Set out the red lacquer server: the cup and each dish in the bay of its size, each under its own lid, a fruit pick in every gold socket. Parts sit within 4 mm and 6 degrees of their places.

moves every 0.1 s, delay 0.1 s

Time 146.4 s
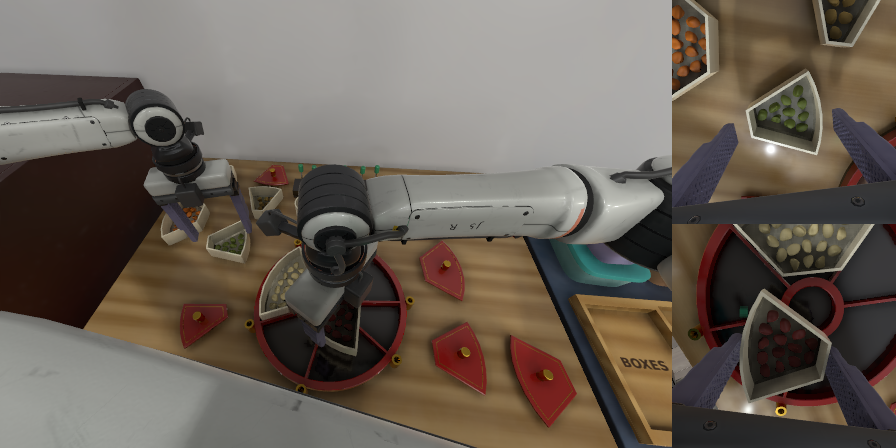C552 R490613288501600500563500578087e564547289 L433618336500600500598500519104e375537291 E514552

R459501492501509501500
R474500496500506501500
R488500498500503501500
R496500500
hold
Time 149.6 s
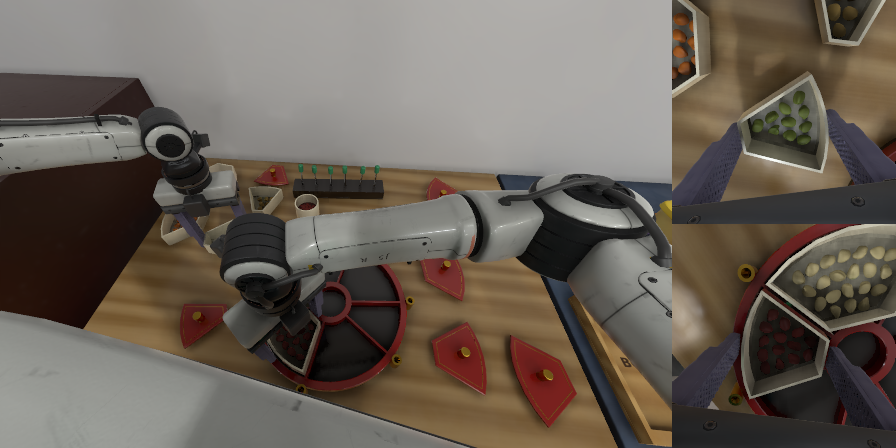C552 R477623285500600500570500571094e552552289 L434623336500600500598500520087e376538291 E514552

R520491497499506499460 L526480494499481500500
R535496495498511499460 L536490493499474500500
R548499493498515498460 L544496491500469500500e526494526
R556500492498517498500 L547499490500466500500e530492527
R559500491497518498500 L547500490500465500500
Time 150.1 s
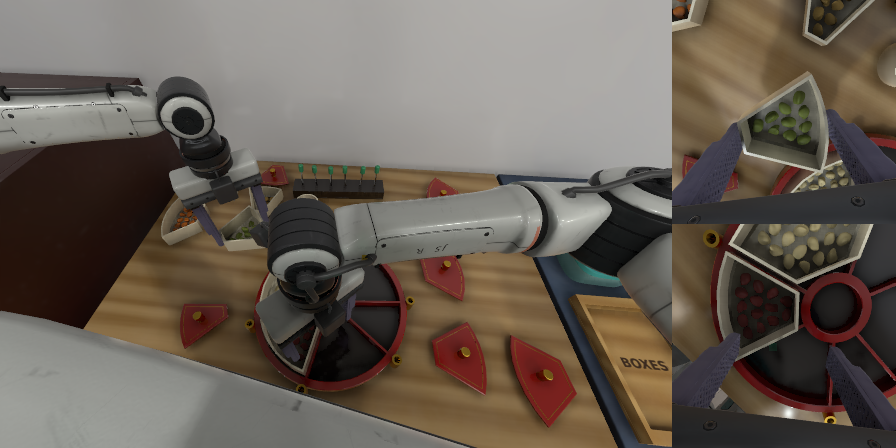C552 R492618283501600498581500558094e567550289 L450613332500600500583500556087e383534300 E514552

R560500490496519498460 L547500489500465499500
R560500490496519498476 L548500490500465499500
R560500490496519498500 L547501490500465499500
R560501491496519498500 L546500490500466499500
R559501490496518499500 L540500492500471499500
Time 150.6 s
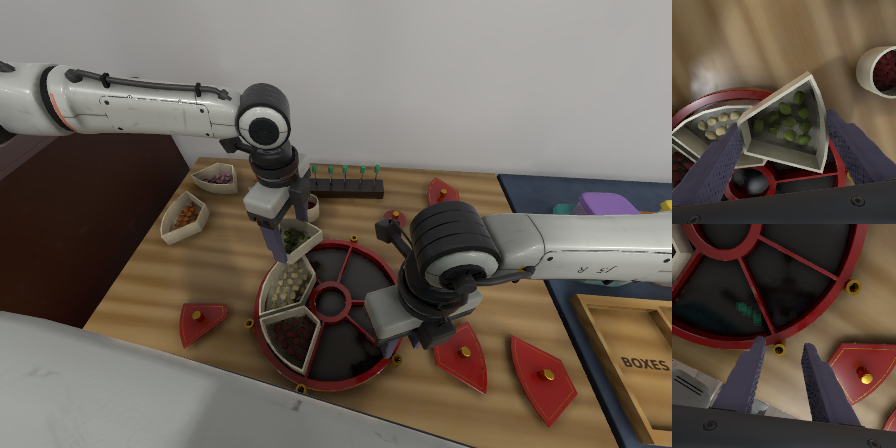C552 R529618277501600491598501522034e605549269 L479613326500600500523500597087e408533315 E514552

R559500490496518499500 L532501493500477500500e529497510
R559500491496519499500 L520501495500485499500
R559500491496519499500 L509500498500493499500
R559501491497518499500 L503500500500497500500
R557502491497518499500
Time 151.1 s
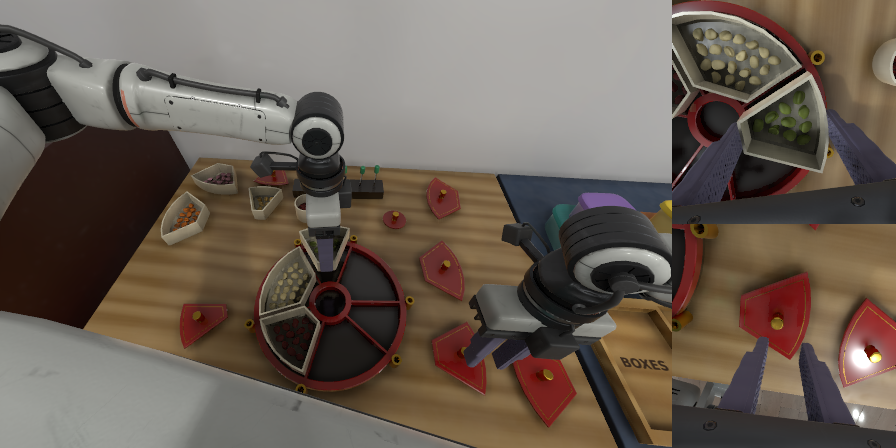C552 R562618272497599485599501486034e627546236 L491614323500600500492500600087e418533318 E514552

R550503492497516500500
R541503494498513500500
R526502496498508500500
R513501498499504499500
R505501500
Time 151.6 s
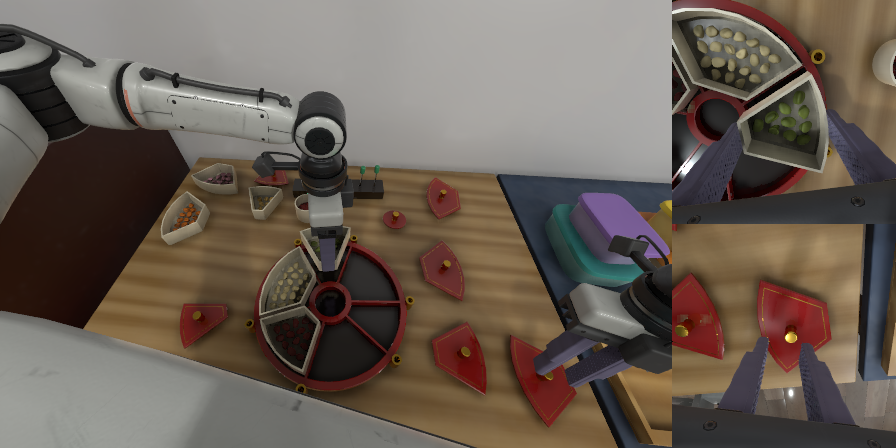C552 R583620268492598482593501463034e630544219 L491614324500600500491500600087e418533318 E514552

hold
hold
L500502499
L500504499
L500509499
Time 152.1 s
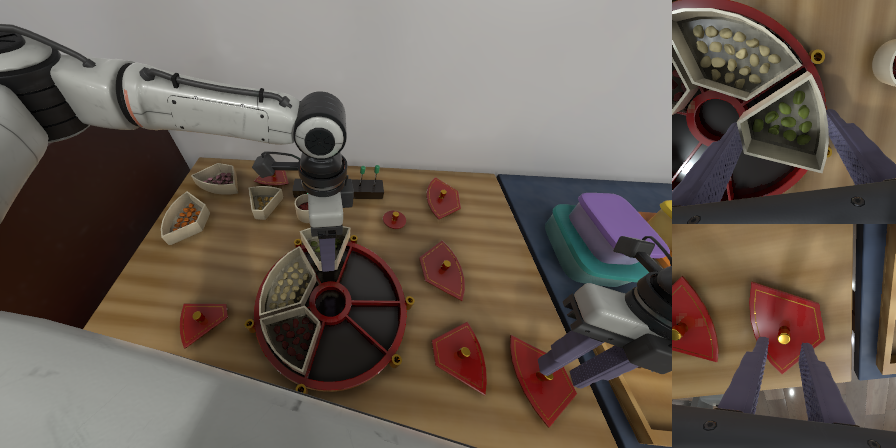C552 R584620268493598482593500462034e631544219 L491614323500600500491500600087e418533318 E514552

L500513500
L500516500
L500517500500501500500
L501516500
L501514500500500499500
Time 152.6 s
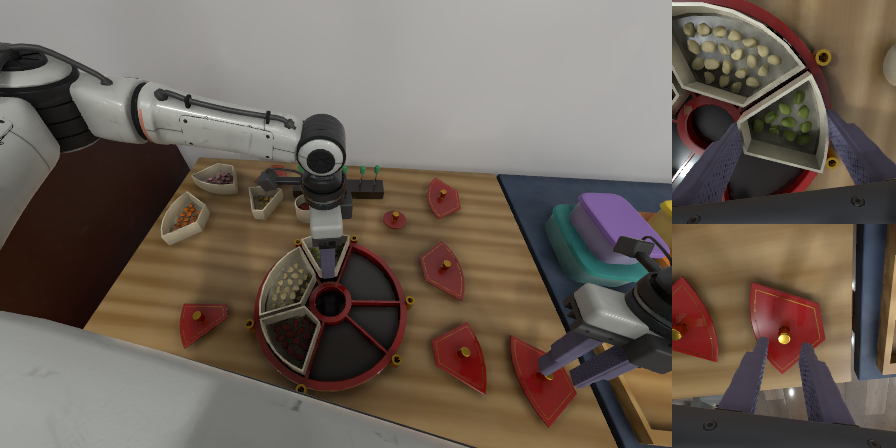C552 R584620268493598482593500462034e631544219 L491622323500600500492500600087e419538319 E514552

L500509500
L499505500500500500510
L500502500500500500507
hold
hold
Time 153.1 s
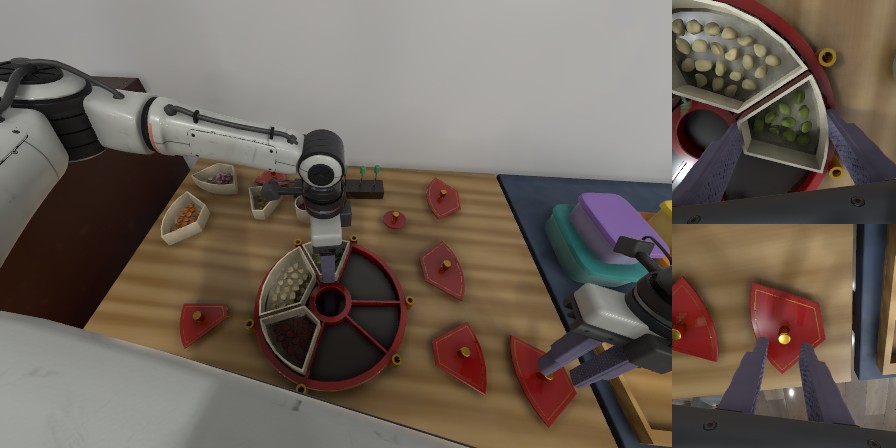C552 R584620268493598482593500462034e630544219 L491626323500600500492500600087e419540319 E514552

hold
hold
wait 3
L500497500
L500494500
L500487500
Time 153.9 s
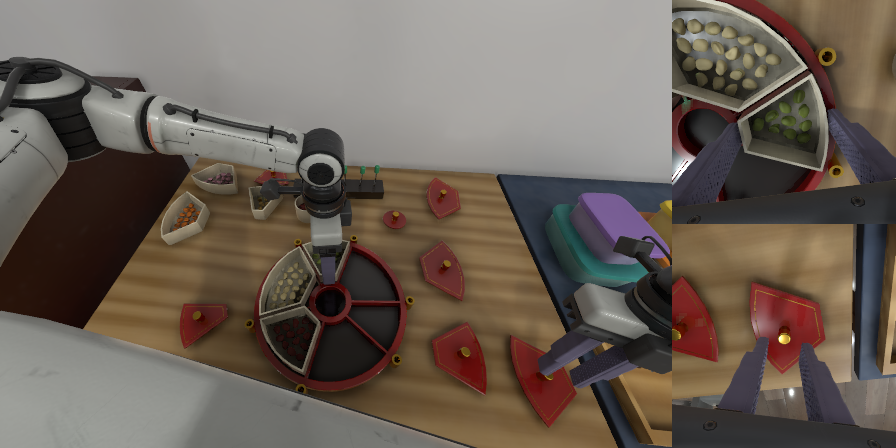C552 R584620268493598482593500462034e630544219 L492625323500600500492500600094e419539319 E514552

L498482500
L494483505
L489488512500501500509
L479494522500502501500e483495495
L470498531500503500500e479497493
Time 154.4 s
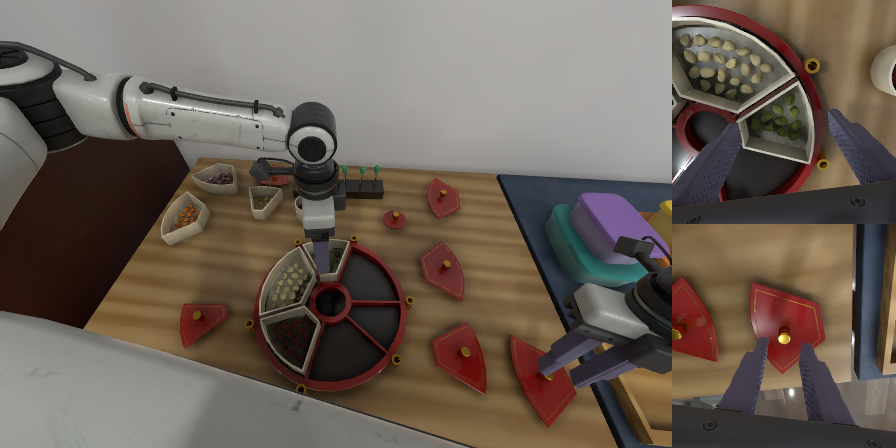C552 R584620268493598482593500462034e630544219 L486617329500600500494500600103e413535317 E514552

L464500537500504500500e476497491
Re500499501 L460501540500504500500
L460500542500504500500
L460500542500504500500
L460501541500504501500
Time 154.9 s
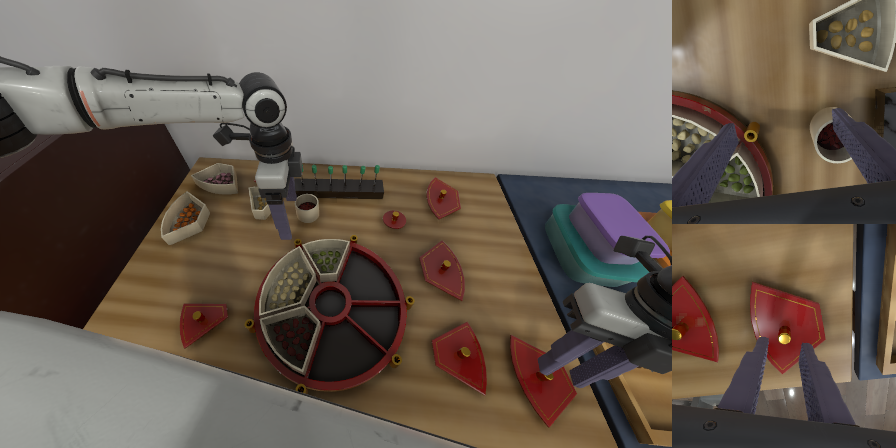C552 R584620268493598482593500462034e631543219 L467617349501600499501501600103e403535313 E514552

L461502540501503501500
L466502535501503500500
L473502528501503500500
L483501517
L493500508
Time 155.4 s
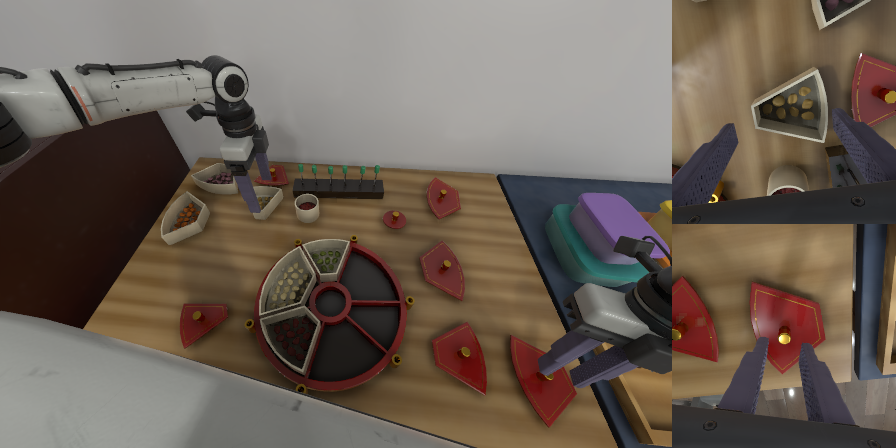C552 R584620268493598482593500462034e631543219 L448618368501600499507501600103e400538312 E514552

L498500503
hold
L500500501
hold
L500500500
L501503500
L501507500e501500501
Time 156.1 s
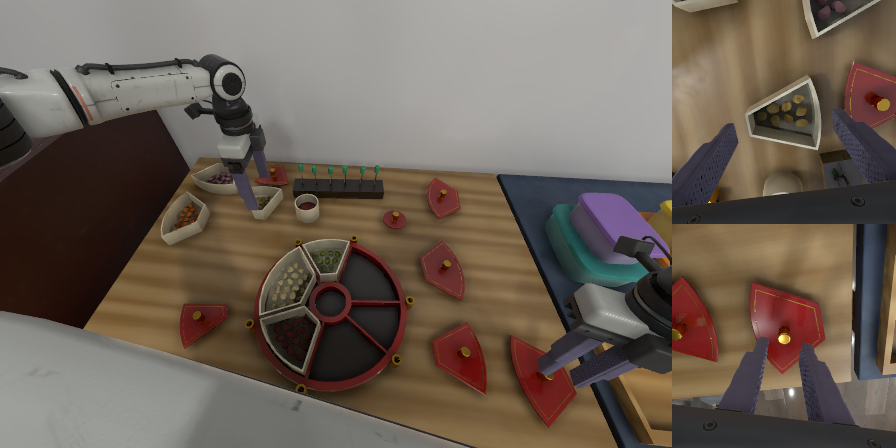C552 R584620268493598482593500462034e631543219 L448619369500600500507500600103e400538312 E514552

L500512500e503502502
L500515500e502505501
L500516500e502506501
L501514500
L501509500
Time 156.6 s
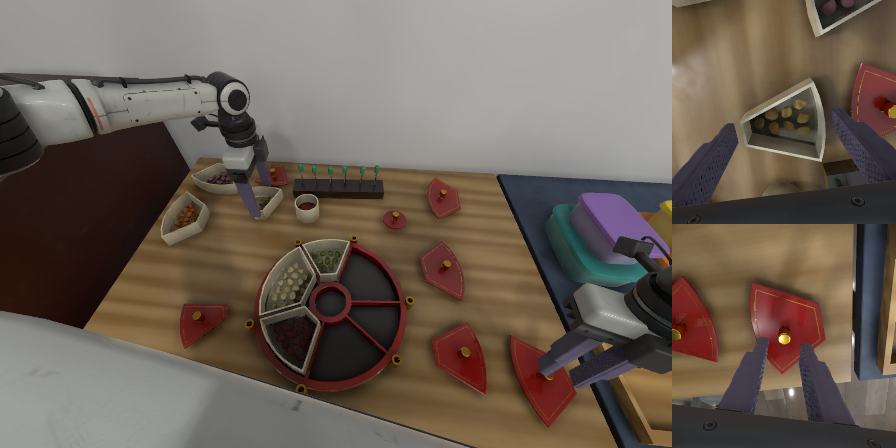C552 R584620268493598482593500462034e631543219 L448626369500600500507500600103e401540312 E514552

L500505500
L500503500
hold
hold
L499500500500500501473
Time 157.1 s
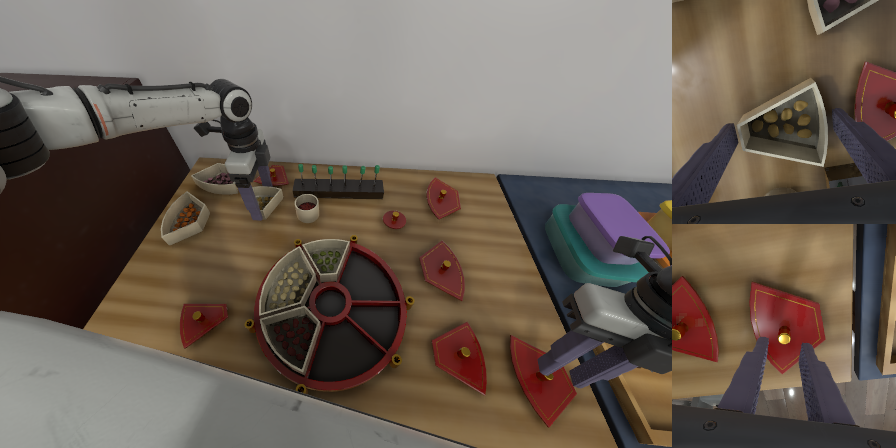C552 R584620268493598482593500462034e631543219 L448628369500600500507500600103e402541312 E514552

hold
L500499500
hold
L500500500
hold
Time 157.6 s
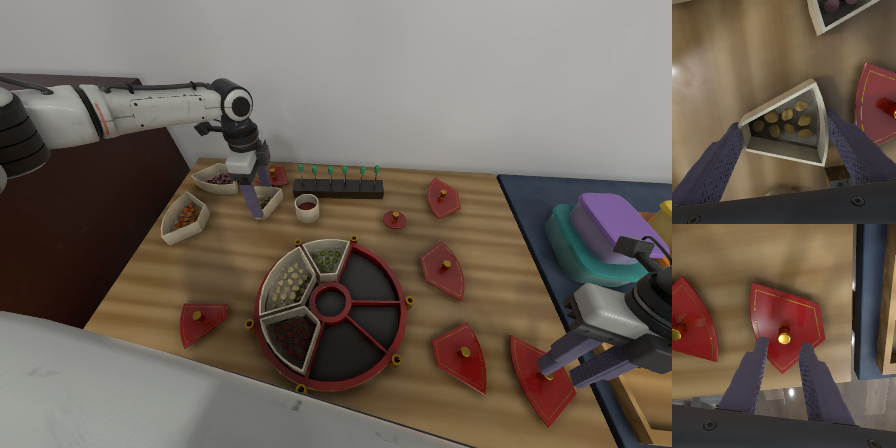C552 R584620268493598482593500462034e631543219 L448628369500600500507500600087e402541313 E514552

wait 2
L500494499
L502486498500502500500
L508472492500507499500
L516463482500512500500
L526470470500521500500
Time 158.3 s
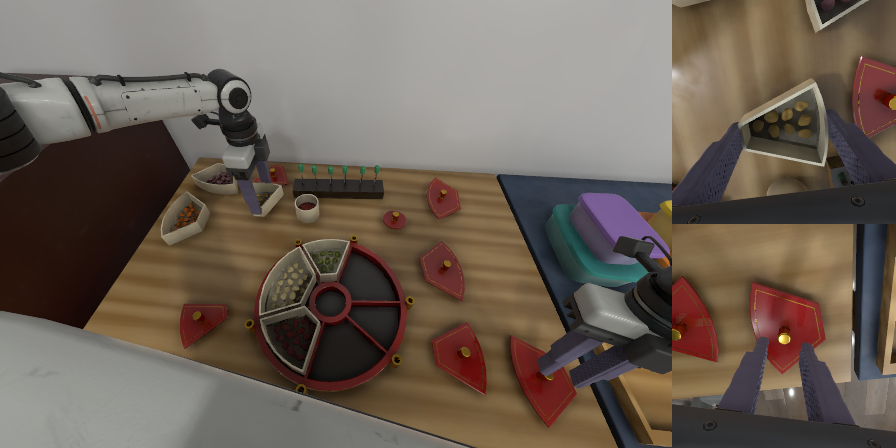C552 R584620268493598482593500462034e631543219 L450619366500600500514499599087e399537311 E514552

L535482461499528500500e501489500
L540492456499532500500e508491504
L542498453499533500500
L541501452499533500500
L542501452499534500500
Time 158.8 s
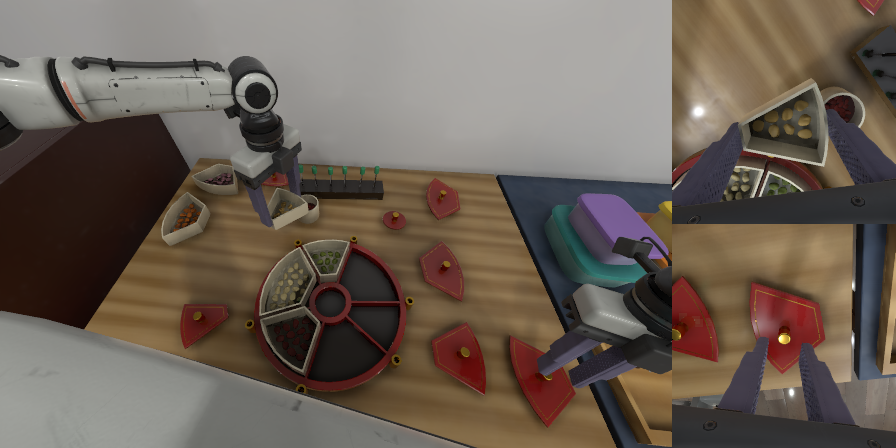C552 R584620268493598482593500462034e631543219 L470613343500600501565500576087e404534313 E514552

L542500452499534500500e525496510
L541500453499533500500
L542500453499533500500
L542500452499533499500
L541503453500533499500
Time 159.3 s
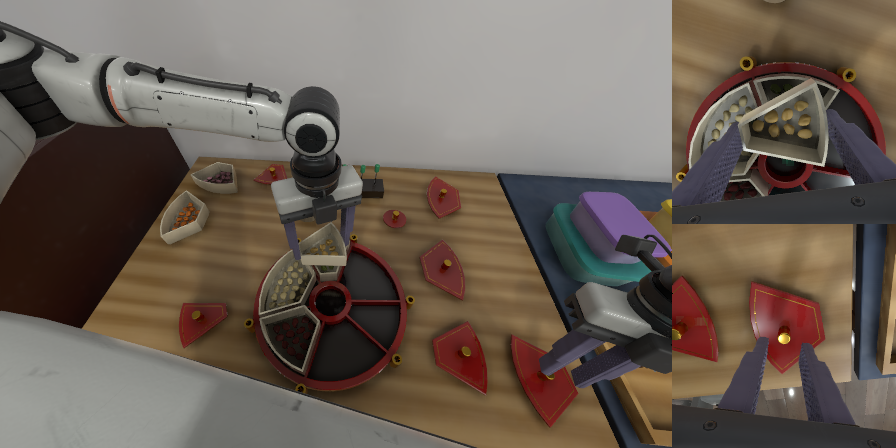C552 R584619268493598482593500462034e631543219 L494612316499600500598501520087e422532319 E514552

L540507454500533499500
L537510459499529500500e545504503
L530510466499524500500e539504500
L519508478500515499500e526504498
L509505489500507499500
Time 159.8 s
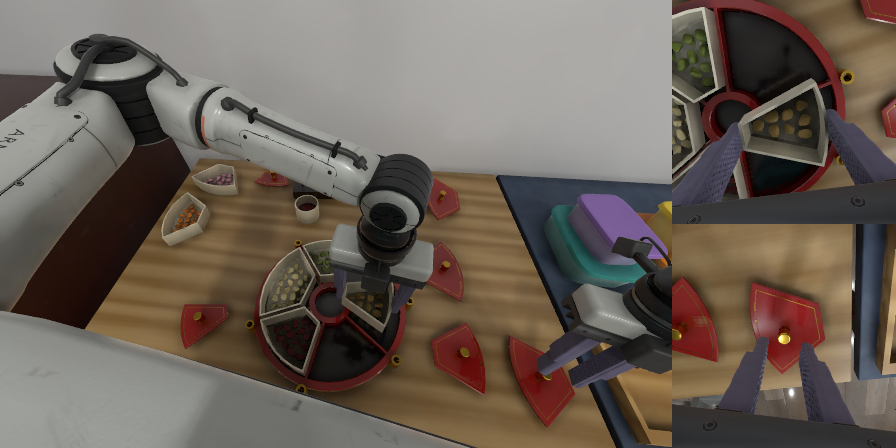C552 R584621268493598482593500462034e630543219 L512617295499600500595501469087e443536320 E514552

L503501497
hold
L500500500500500500500
hold
hold
L500503500
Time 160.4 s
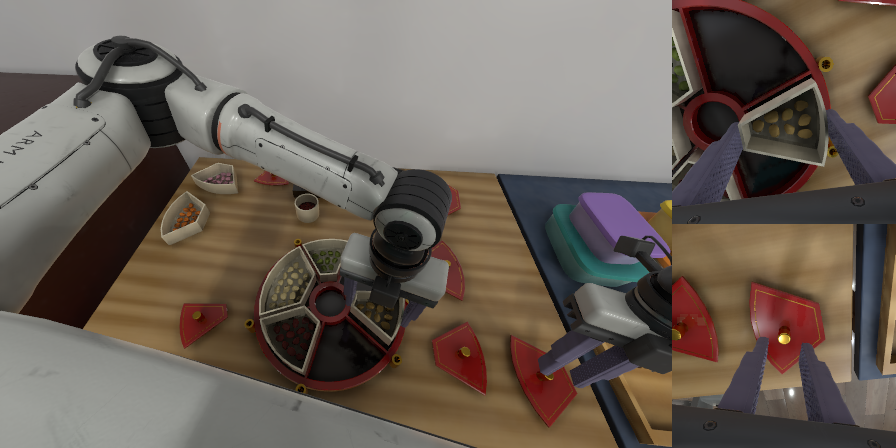C552 R584620268493598482593500462034e631543219 L514617292500600500593500463087e446535320 E514552

L500506499
L501510499
L501514500
L500514500
L499512500
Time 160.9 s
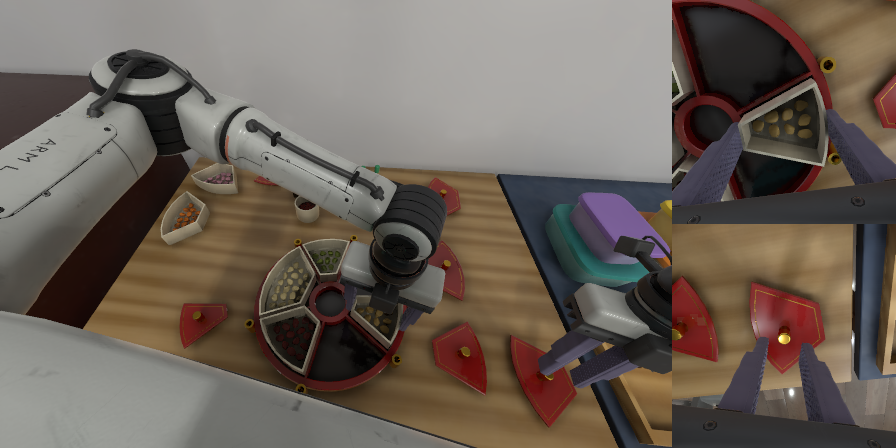C552 R584620268493598482593500462034e630543219 L515623292500600500593500463087e447538320 E514552

L500508500
L500505500499500500510
L500503501499500500507
L500502501500500500500
hold
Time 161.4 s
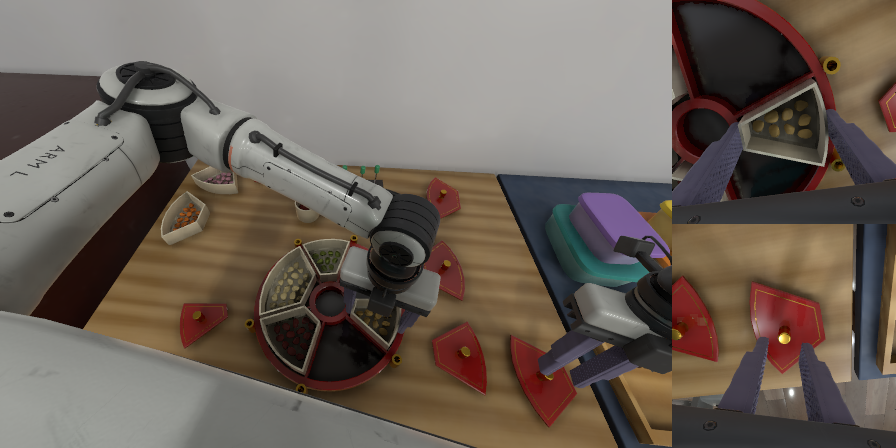C552 R584620268493598482593500462034e631543219 L515626292500600500593500463087e447541320 E514552

hold
hold
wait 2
L500499500
L500496500
L500492500
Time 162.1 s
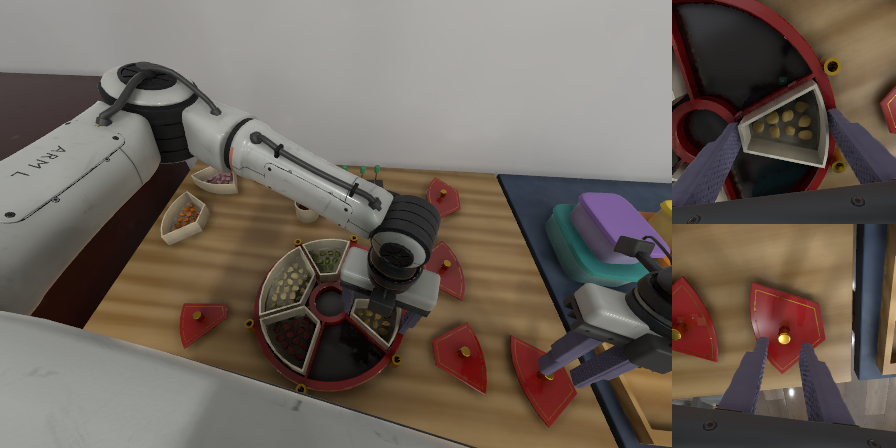C552 R584620268493598482593500462034e631543219 L515626292500600500593500463094e447541320 E514552

L499485501
L496480503500499500500
L489483511501495500500
L480489520502490499509
L469495531502485499500
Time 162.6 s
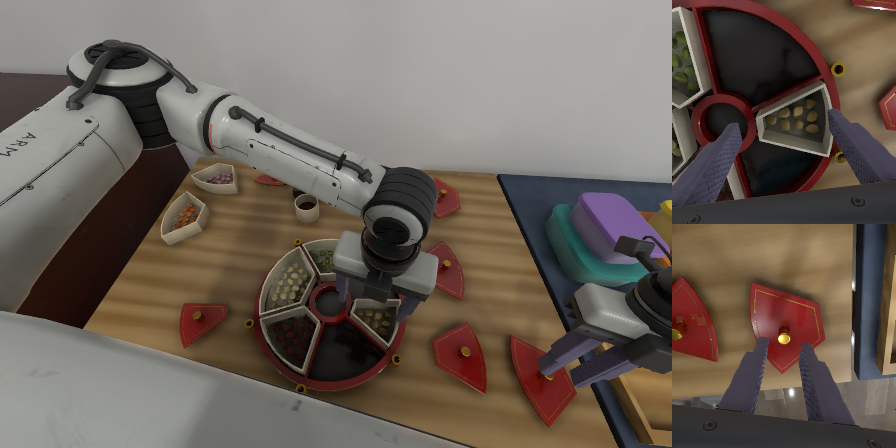C552 R584620268493598482593500462034e630543219 L509617297501600502596500471094e439536321 E514552

L461499539503481500500e454493498
L458500543504480500500e452493495
L457500544504480500500e453496491
Re500501500 L455501544503479501500e457498489
L456500544504479501500e462499488
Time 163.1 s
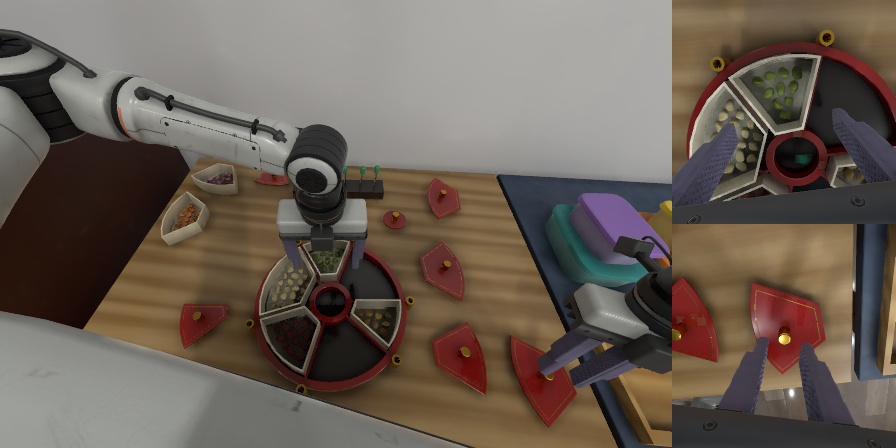C552 R584619268493598482593500462034e631542219 L489617318500600507600500504103e418533318 E514552

L456499544504479501500
L455501544504479502500
L455500544504479502500
L456499544504479502500
L456499544504479502500e486499492
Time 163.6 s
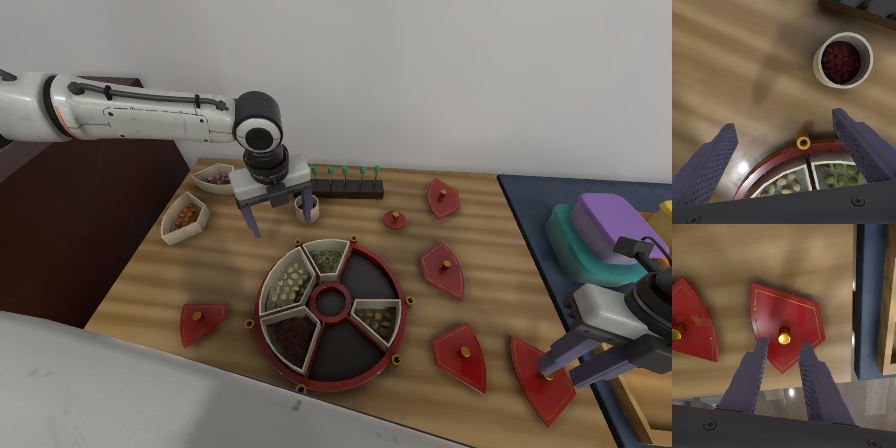C552 R584620268493598482593500462034e631543219 L464617343494599513590500544103e400534311 E514552

L455500543504479503500e492498495
L455500543504480503500e494499496
L455499543503480503500e500501500
L455499543503479503500e503502502
L456500543503479504500e510502506
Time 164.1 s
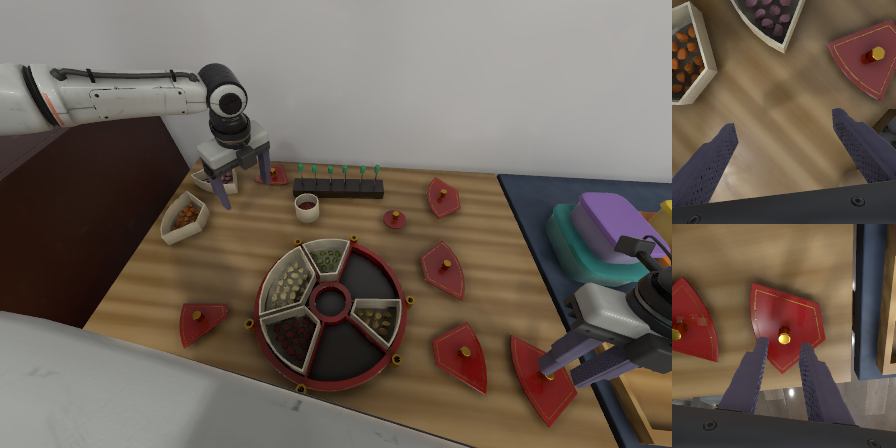C552 R584619268493598482593500462034e631543219 L439616367484598514565500576103e395534309 E514552

L456501542503479504500
L457501541503480504500
L462502536502483503500
L469503530502486503500
L481502520502491503500
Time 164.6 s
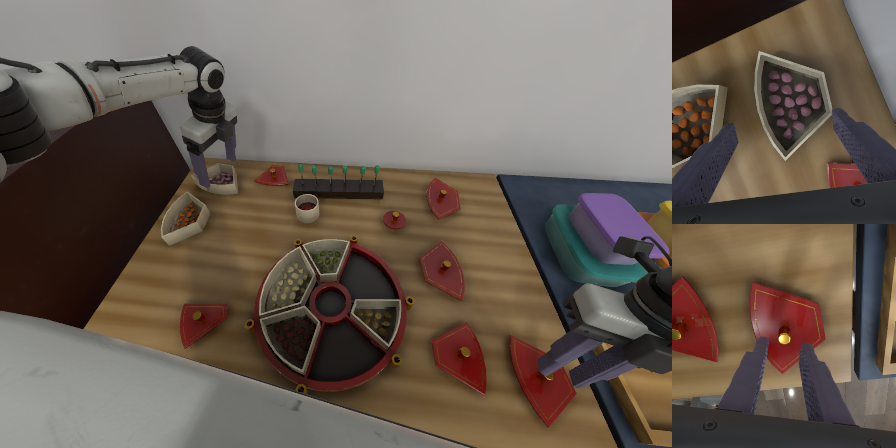C552 R584620268493598482593500462034e631543219 L414618390473596508530501595103e408539315 E514552

L492501510501496502500
L498501504501499501500
hold
hold
hold
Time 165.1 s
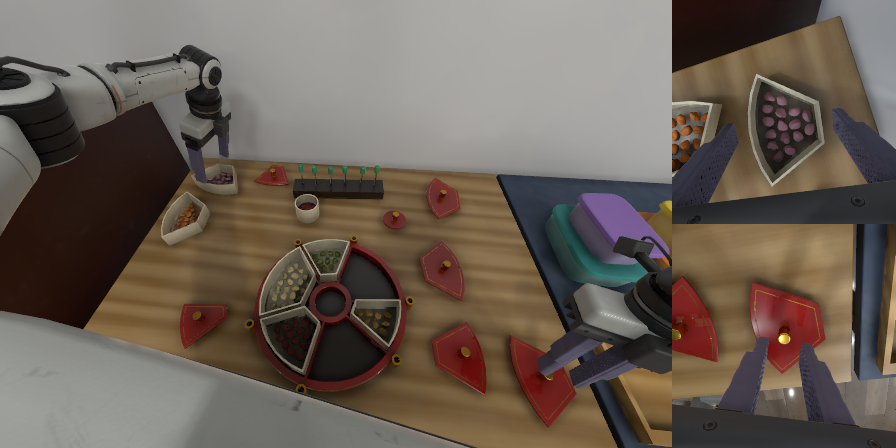C552 R584620268493598482593500462034e631543219 L411618393471596508526500597103e411540316 E514552

L500503500
L501507500
L501512500
L501515500
L500516500
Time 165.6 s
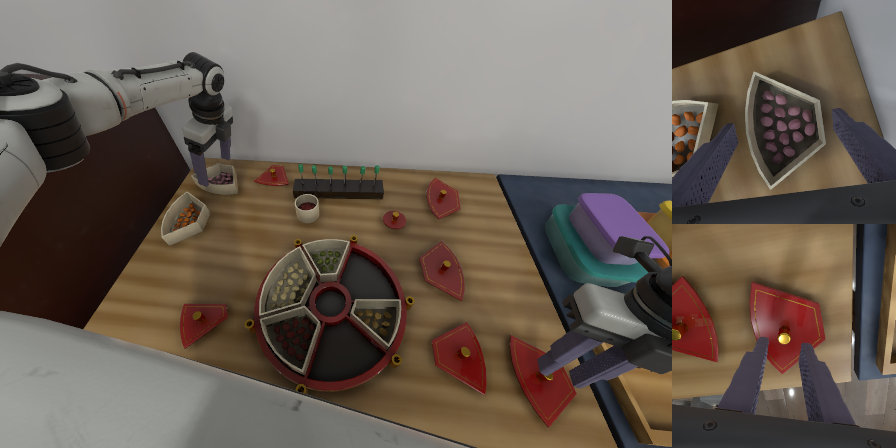C552 R584620268493598482593500462034e631543219 L412623393471595508526500597103e412543317 E514552

L500513500
L500510500
L501506501
hold
hold
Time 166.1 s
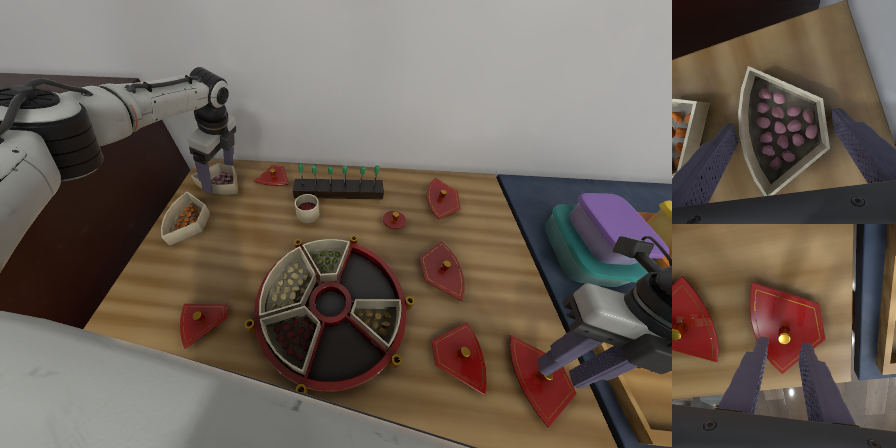C552 R584620268493598482593500462034e631543219 L412628393471595508526500596103e413545317 E514552

L499500499500500500473
hold
hold
hold
hold
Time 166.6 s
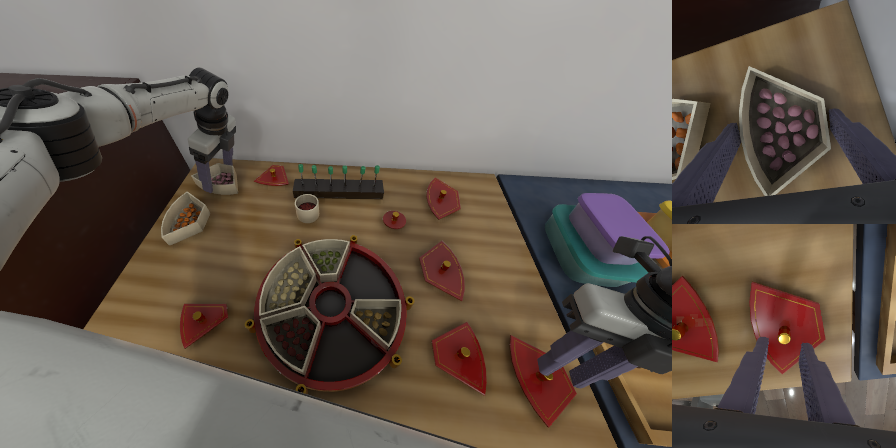C552 R584620268493598482593500462034e631543219 L412628393471595508526500596088e413545317 E514552

hold
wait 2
L501495499
L503487496
L510474487500498500500e485481497
Re500500500 L518466477500496499500e479474493
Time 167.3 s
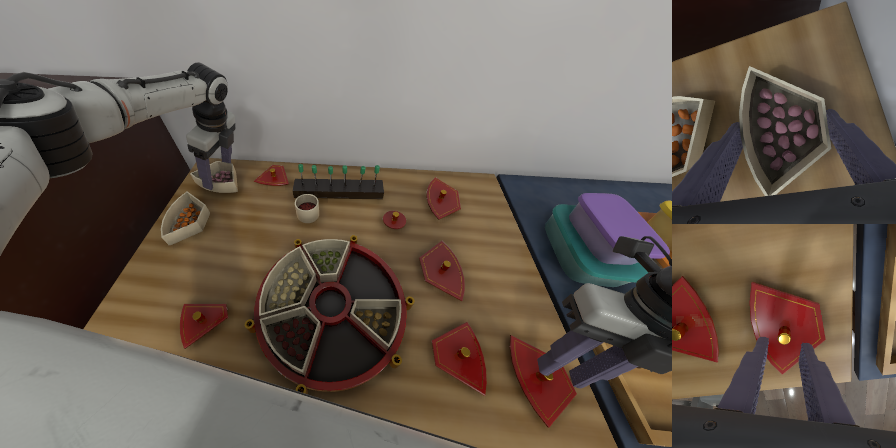C552 R584620268493598482593500462034e631543219 L413624391471595508526500597088e411544316 E514552

L527471465499495499500e478477490
L533482455499494500500
L536492451499493500500
L538497450499493500500
L538500450498493500500
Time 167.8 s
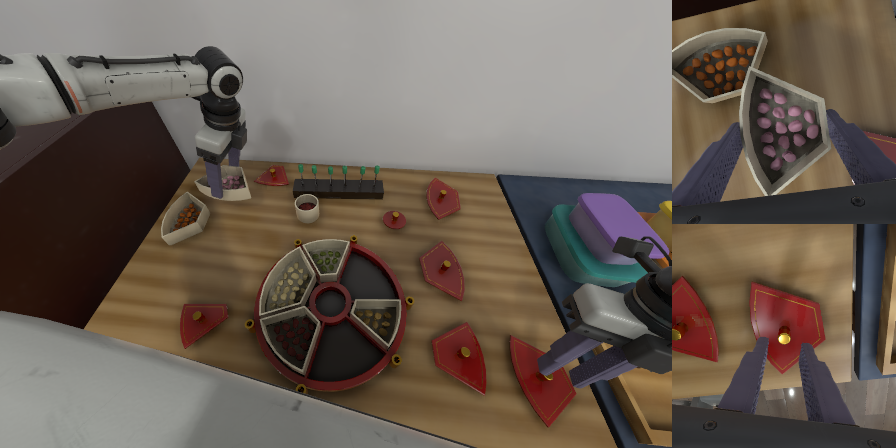C552 R584620268493598482593500462034e631543219 L432613367471595506515499599088e399533311 E514552

L538500450498493500500e503496501
L539500450499493499500e508497504
L539500450499493500500e512498506
L538501450499493500500e516500508
L538501450499493500500e520499509
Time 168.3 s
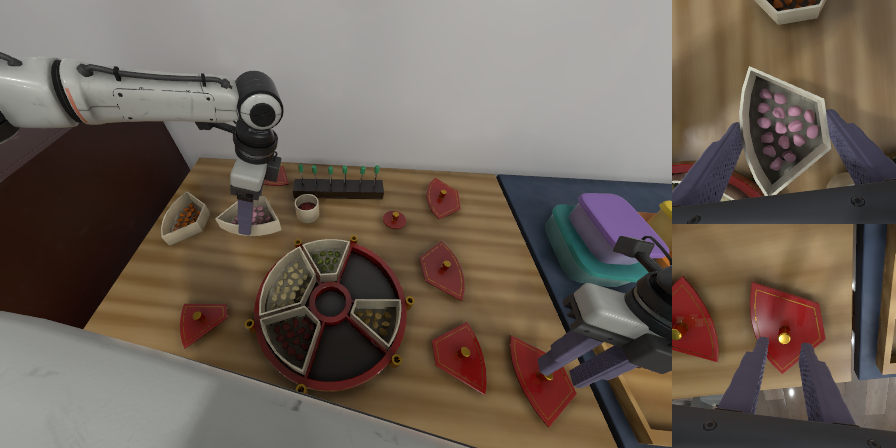C552 R584620268493598482593500462034e631543219 L450613342470595502503499600088e402532312 E514552

L539501449499493499500
L539500450499493499500
L539500450499493500500
L539500450499493500500
L539501450499494500500e540503509
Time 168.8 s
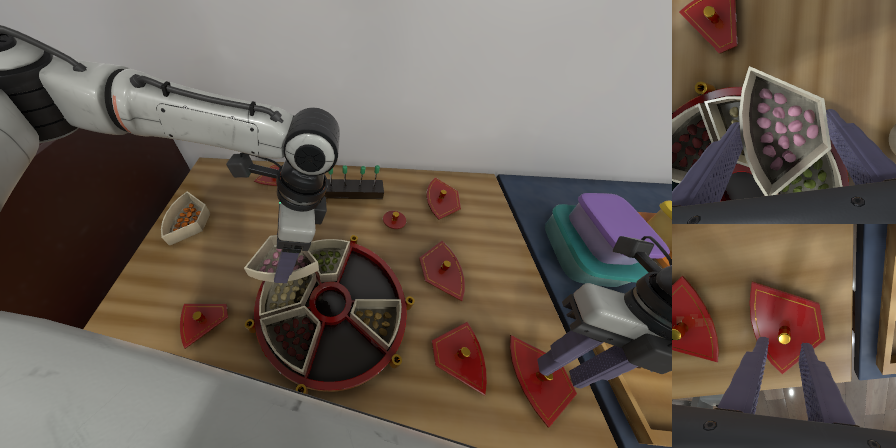C552 R584620268493598482593500462034e631543219 L474613312470595498488499599088e420533319 E514552

L539500450499494499500e545501506
L538500451499493499500
L537501452499493500500
L533501457499494500500
L527501465499496499500
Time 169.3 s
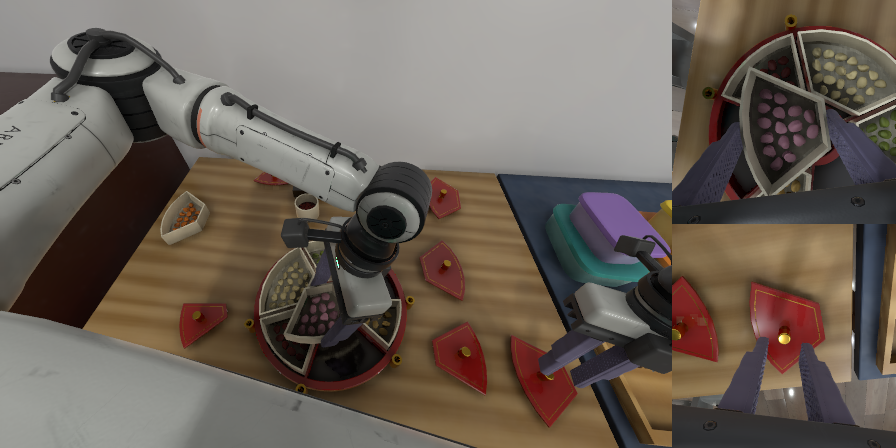C552 R584619268493598482593500462034e631543219 L492613287470595494478499597088e441534320 E514552

L517501478499497499500
L509500489
hold
L501500499
hold
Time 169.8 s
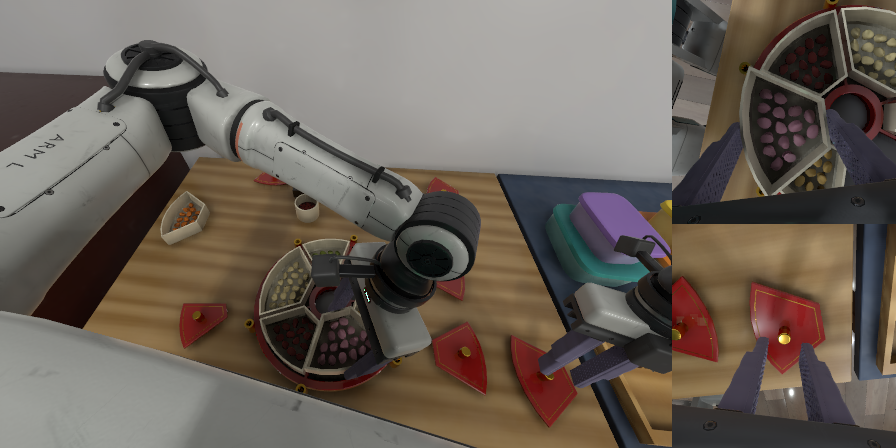C552 R584619268493598482593500462034e631543219 L499613279471595492474500597088e453536319 E514552

hold
L499502500
L499504500
L500508500
L501513500
L500516500
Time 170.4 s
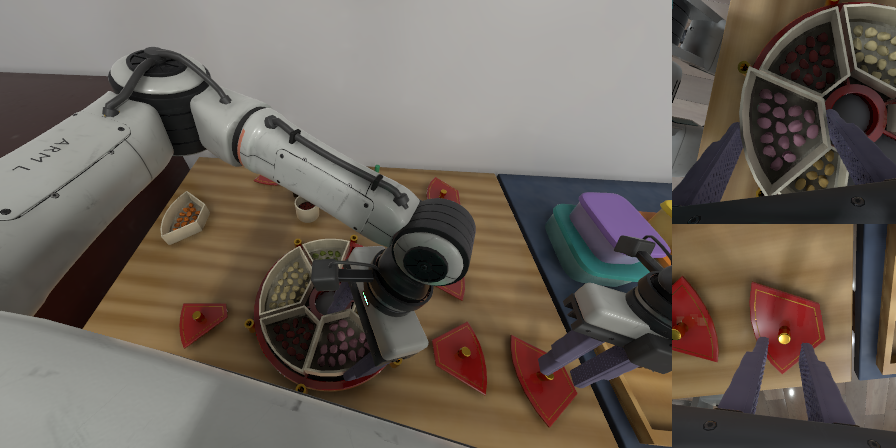C552 R584619268493598482593500462034e631543219 L499616279471595492474500597088e453537319 E514552

L500517500
L500515500
L500513500
L500509500
L500505500500500500510
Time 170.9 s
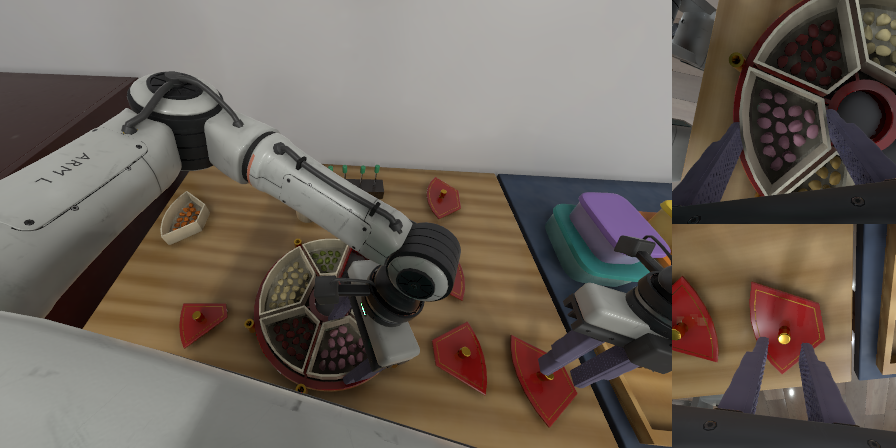C552 R584619268493598482593500462034e631543219 L499624279471595492474500597088e453542319 E514552

L500502500500500500507
hold
hold
hold
hold
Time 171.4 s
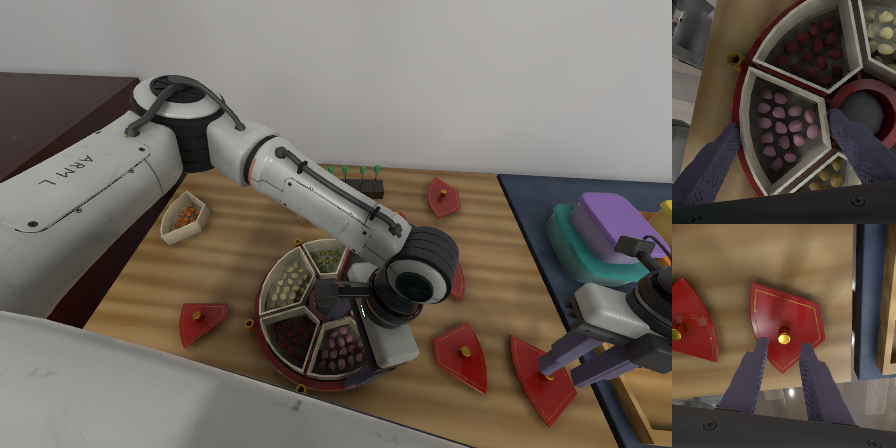C552 R584619268493598482593500462034e631543219 L499625279471595492474500597095e454543319 E514552

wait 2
L500499500
L500497500
L500494501
L500487501
L498482501e495486502
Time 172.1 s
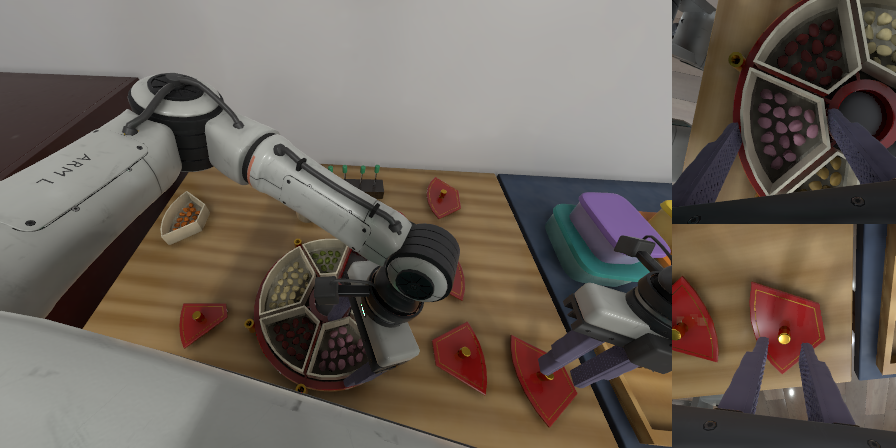C552 R584619268493598482593500462034e631543219 L499624279471595492474500597095e453542319 E514552

L492485505501497499500
L484491513501493498509
L471496522500489498500
L461499530501485497500
L455500535502483497500
